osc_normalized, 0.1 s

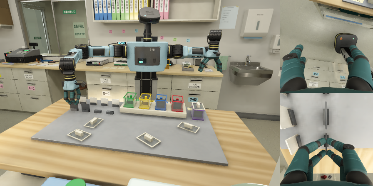R 526 -439 916, 0 0 -100, 98 -18 0, 0, tips 18 -8 130, 19 7 131, -19 7 131, -19 -8 131. L 301 420 1065, 0 0 -100, 0 -100 0, 112, tips 19 66 131, 19 -66 131, -19 -66 131, -19 66 131. Base. Camera 1382 -48 1281, -94 -1 -34, -1 100 0

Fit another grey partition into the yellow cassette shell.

[0.000, 0.006, 0.055, 0.000, 0.000, 0.000, 1.00, 0.000, -0.006, 0.000, 0.000, 0.000, 0.000, 0.000, 0.000, 0.000, 0.000, 0.000, 0.000, 0.000, 0.000, 0.000, 0.000, 0.000, 0.000, -1.00, 0.000, 0.000, 0.000, 0.000, 0.000, 0.000, 0.000, 0.000, 0.000, 0.000, 0.000, 0.000, 0.000, 0.000, 0.000]
